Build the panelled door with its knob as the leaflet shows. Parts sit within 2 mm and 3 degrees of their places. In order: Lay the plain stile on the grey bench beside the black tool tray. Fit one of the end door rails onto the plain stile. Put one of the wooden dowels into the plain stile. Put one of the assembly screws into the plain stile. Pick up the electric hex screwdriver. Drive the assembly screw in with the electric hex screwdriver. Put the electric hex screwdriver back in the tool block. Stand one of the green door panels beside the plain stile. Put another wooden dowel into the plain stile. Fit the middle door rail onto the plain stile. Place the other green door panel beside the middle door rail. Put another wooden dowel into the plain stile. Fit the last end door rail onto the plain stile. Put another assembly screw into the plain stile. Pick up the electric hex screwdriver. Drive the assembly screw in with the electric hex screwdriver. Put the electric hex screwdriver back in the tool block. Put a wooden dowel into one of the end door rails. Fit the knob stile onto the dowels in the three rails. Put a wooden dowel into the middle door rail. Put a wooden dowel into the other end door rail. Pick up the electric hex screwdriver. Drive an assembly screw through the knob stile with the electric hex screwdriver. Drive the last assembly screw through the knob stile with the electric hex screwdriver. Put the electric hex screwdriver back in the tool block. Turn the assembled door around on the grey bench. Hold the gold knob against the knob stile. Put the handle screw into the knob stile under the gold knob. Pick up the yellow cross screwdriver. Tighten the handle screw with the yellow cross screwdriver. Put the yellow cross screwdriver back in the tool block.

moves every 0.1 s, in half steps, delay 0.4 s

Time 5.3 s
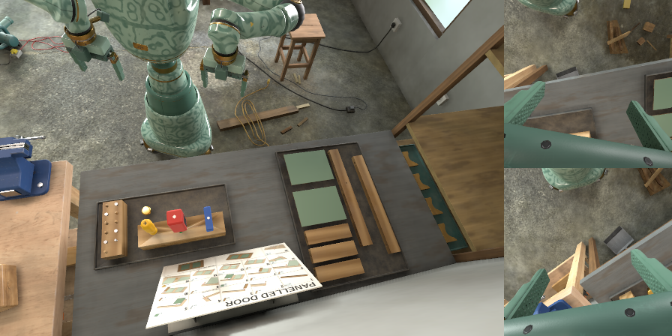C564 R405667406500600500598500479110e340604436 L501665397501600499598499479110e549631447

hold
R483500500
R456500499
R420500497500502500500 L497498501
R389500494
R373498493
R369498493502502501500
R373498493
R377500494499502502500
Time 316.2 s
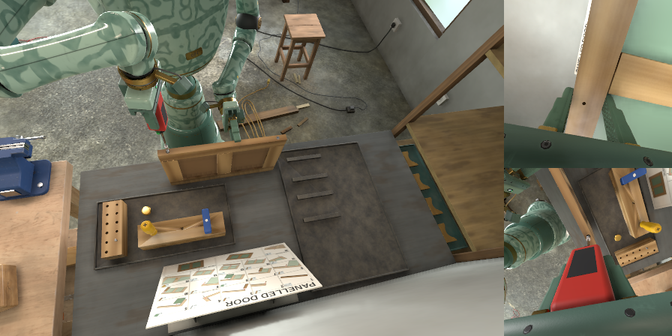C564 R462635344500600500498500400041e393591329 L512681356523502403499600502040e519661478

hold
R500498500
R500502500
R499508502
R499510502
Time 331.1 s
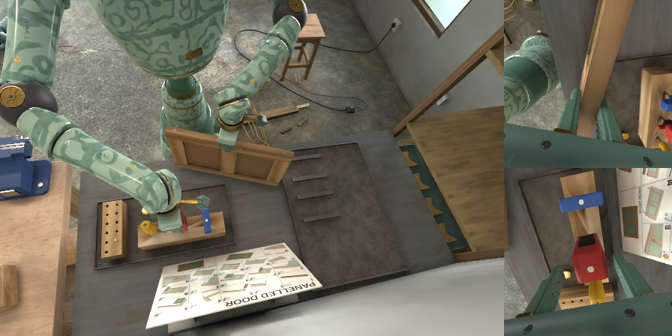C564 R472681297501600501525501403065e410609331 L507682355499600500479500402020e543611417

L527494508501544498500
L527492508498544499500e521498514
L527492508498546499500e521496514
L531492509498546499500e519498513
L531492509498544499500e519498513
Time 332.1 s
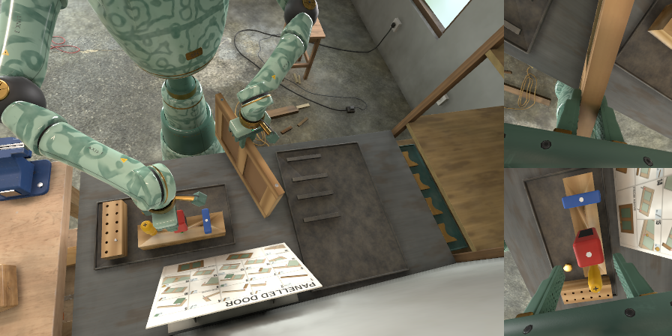C564 R471675297501600502525501403065e408605330 L521682358499600499411499454020e551613424

L536492513500546500500e517498517
L538492514500546500500e517498517
L538494512500544500500e515498516
L533496510498536499500e514500514
L525500507498528499500e509502510
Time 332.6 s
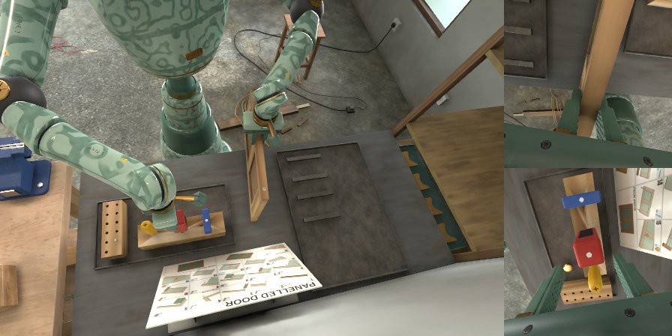C564 R471675297501600502525501403065e408605330 L530682361500600499400500497020e556613429

L515506505500516500500e502504505
L505510504502506501500e496506499
L497506501e498504499
hold
hold
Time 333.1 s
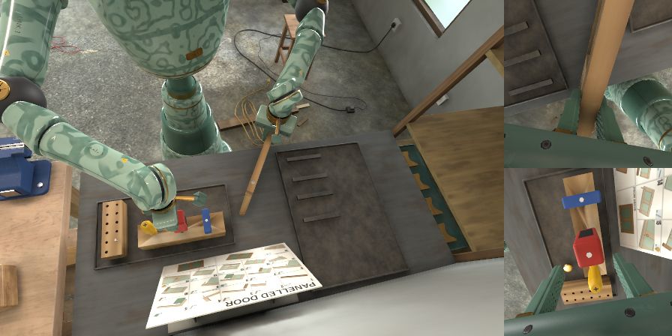C564 R471675297501600502525501403065e408605330 L539683363499600499406499535020e559614433

hold
hold
hold
L497496503498500499500
L495498502499500497500
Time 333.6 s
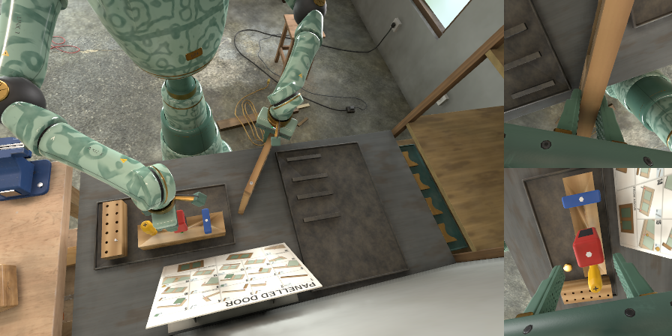C564 R471675297501600502525501403065e408606330 L540685363499600501407499537020e558615432

hold
hold
hold
hold
L500498500
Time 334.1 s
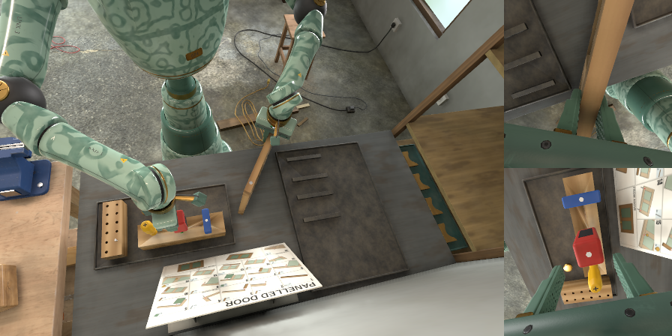C564 R471675297501600502525501403065e408606330 L539685364500600501407500537020e558615432

L500498500499500502500
hold
hold
hold
L499502502499502502526
hold
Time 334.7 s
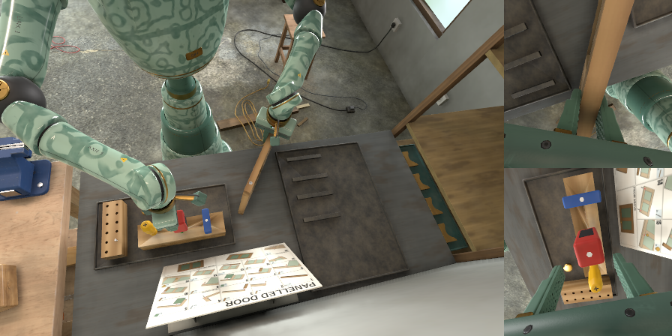C564 R471675297501600502525501403065e408606330 L539685364500600501407500537020e558615432

hold
hold
hold
hold
R481488506496506494500
R457478512492516487484
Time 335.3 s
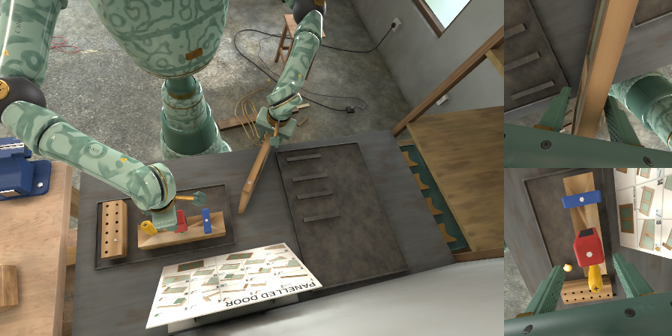C564 R471675297501600502525501403065e408606330 L539685364500600501408499538046e558616432

R429474526496530482500
R410480538500542481500
R403506546507546486500 L499498502
R408536548512546491500
R425570543513538498500
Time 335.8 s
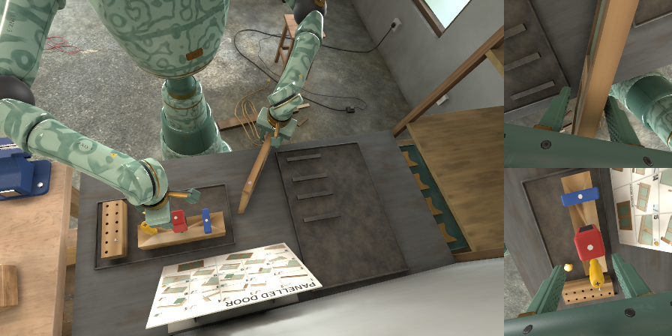C564 R467673298505600498520497402049e400605330 L540685364499600501408499538046e558616432

R442594537511528504500
R460608528508518507500
R471614521505512510500
R481618517502504513500
R487616512498500512500
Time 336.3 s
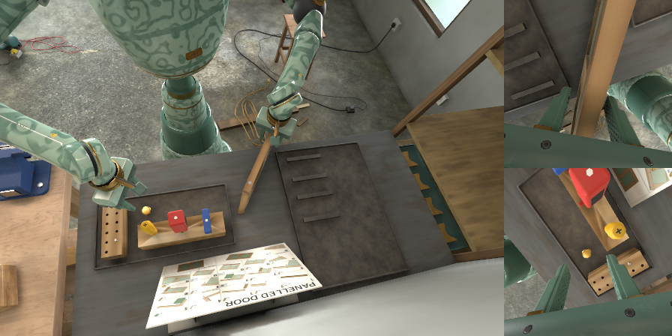C564 R444678309515599499482502402049e373604339 L539685364499600500408499538046e558616433

R495602509496498511500
R498584506497498509500
R499556502497498508500
R499534502498498506500
R500514500
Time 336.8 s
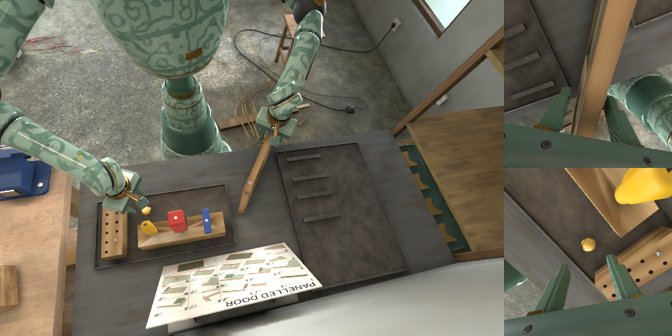C564 R437708314506600502472504404049e378616341 L539685364499600500408499538046e558616433

hold
hold
hold
hold
R504516501
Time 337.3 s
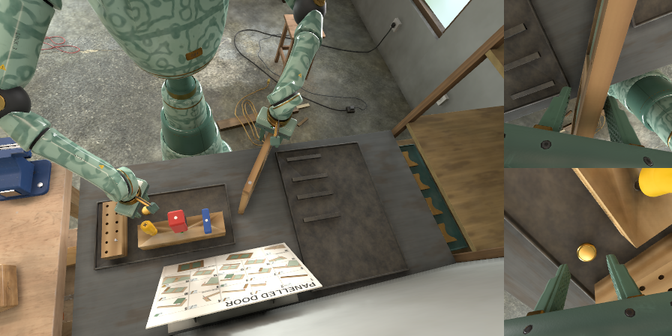C564 R436722315500600501473501404049e386624342 L539685364499600500408499538046e558616433

R506534502498500499500
R505542504
R503540503
R501534503
R500526500
R500514500
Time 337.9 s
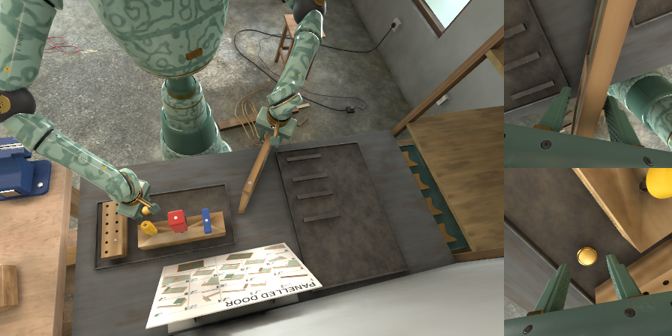C564 R437726315500600500473500404049e388627343 L539685364499600500408499538046e558616433

hold
R499500502
R499500502500500500460
R499498502500500500460
R500498500500500500462
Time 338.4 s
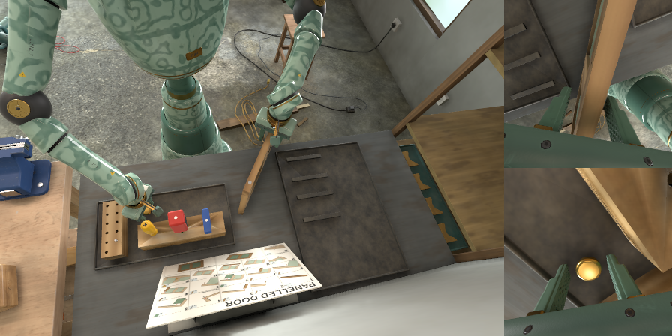C564 R437734315500600500473500404049e392631345 L539685364499600500408499538046e558616433

hold
hold
hold
R500478500 L499478502
R502456501 L499458502
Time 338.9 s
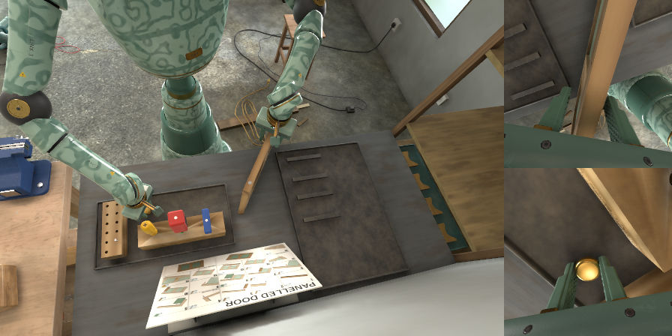C564 R437734315500600500473500404029e392631345 L539685364499600501408499538046e558616433

R507440505497496497500 L498442499
R517430511496492494500 L497436501496498499500
R539418522493484491500 L492438504482492498500
R561408532491474488500 L484444509463484497503
R577406540494466492500 L471458515449482494500
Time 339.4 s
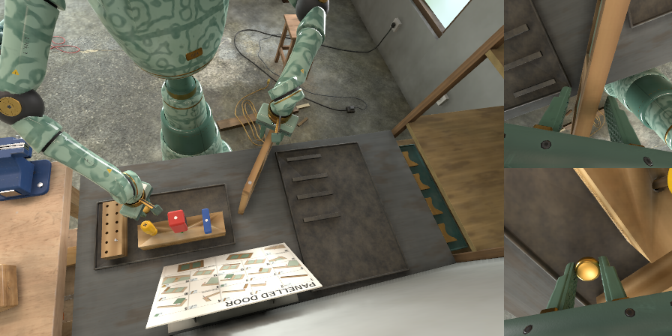C564 R438728315500600499474500404029e390629344 L539680364500600500408500538046e560613433

R587410542500460500500 L457472519441482494500
R594416540504456506500 L441488515439484493500
R597420537508456507500 L432498512436486494500
R598424535510458508500 L428504506434488493500
R600426536507458509500 L427506502434486495500
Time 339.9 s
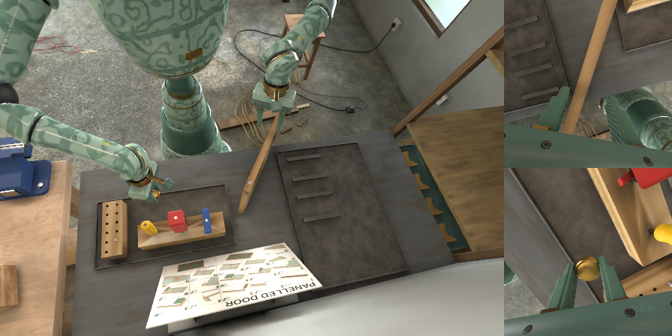C564 R454704324508600495499495400029e386618339 L534665366506594466404515524049e570611446

R600426534506462508500 L431506492436482496500
R603426533504464506500 L440502485437478499500
R601426532503468503500 L452494474441472500500
R602426530502470501500 L465488468442466501500
R600424529498474499500 L480478461446460502500
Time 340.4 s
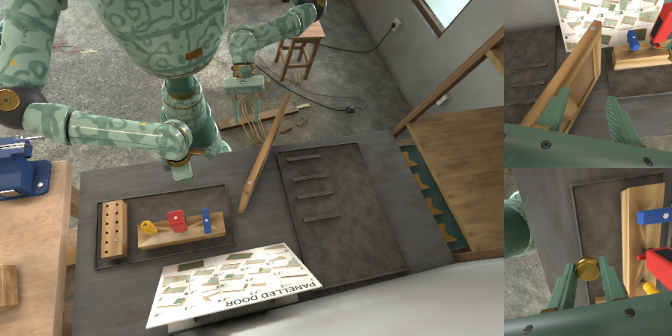C564 R477685332502600503534502406029e403614333 L517665367516564424403525501049e566627455

R596426528494478498500 L495470456450456503500
R583436523495482496500 L508464454457456502500
R565450519495486496500 L514466456463458502500
R541468510495492496500 L511474468476468502500
R523480506497496497500 L509484482487480500500
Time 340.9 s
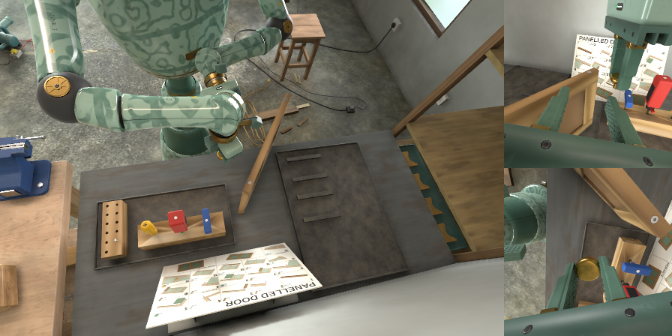C564 R506664340498600503559503419029e436601333 L508660358544516412410512457049e539650454

R511490504 L505492493494490500500
R503496503500498500500
hold
hold
hold
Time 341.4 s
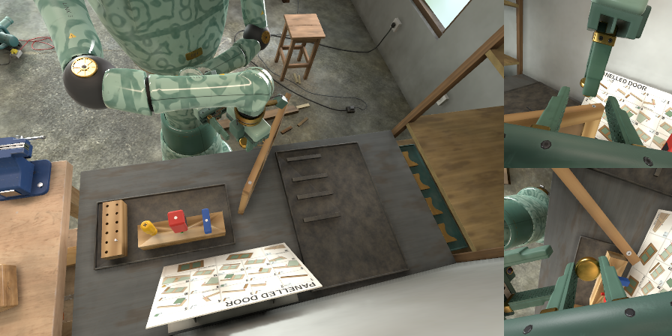C564 R517656343501600500565499424029e445597336 L511654351564500423423500436049e525652447

L500500500
L501500498
hold
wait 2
L508496490
L518492479
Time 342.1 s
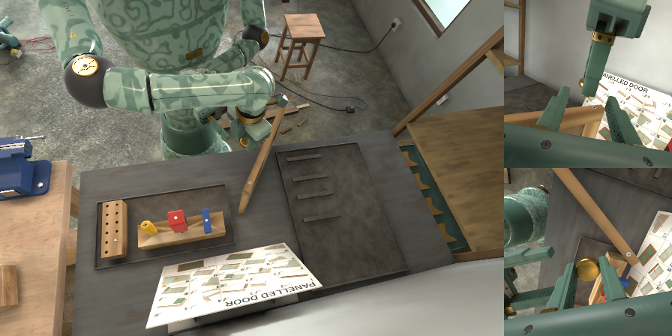C564 R517656343501600500566500424029e445596336 L511654351565500424424499435049e524652447

L525490473
L525492473e514482479
L521496476
L518498479
L517498483
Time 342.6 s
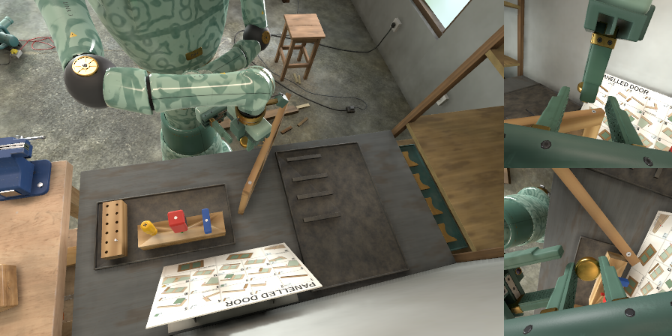C564 R517656343501600500565500424029e445596336 L513653348565500424424499435049e525651445

L512500485
L506500494
L501498498
hold
L499500502500500500460
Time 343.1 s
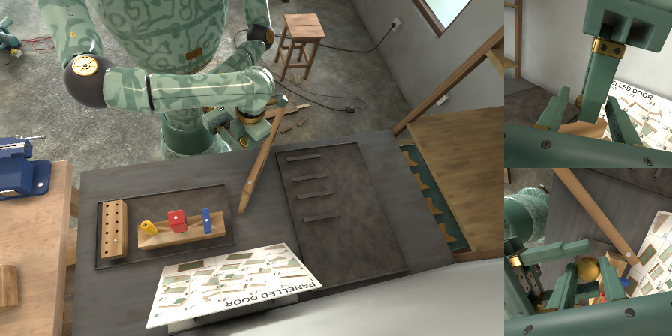C564 R517656343501600500565500424029e445596336 L519652342565500424424499435049e528648441

L499500502500500500460
L499500502501500498469
hold
hold
R500498500
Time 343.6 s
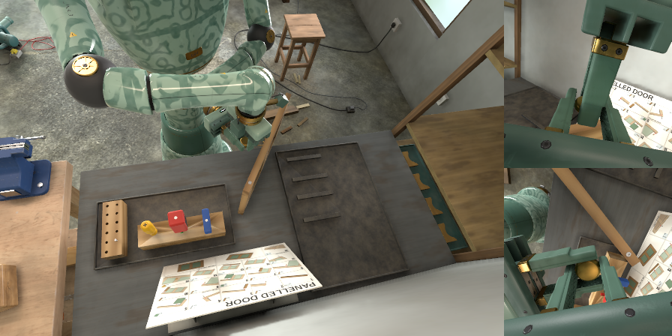C564 R517656343501600500566500425029e445596336 L519652341565500424424499435030e528647441

hold
hold
R500498500499500502520
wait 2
L500498500
hold
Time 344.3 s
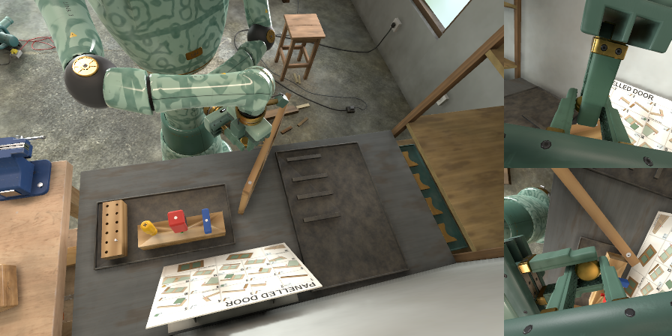C564 R517656343501600500566500425029e445596336 L519652341565500424424500435030e528647441

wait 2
R499482502
R499464502
R498446499
R498442499
R499452502
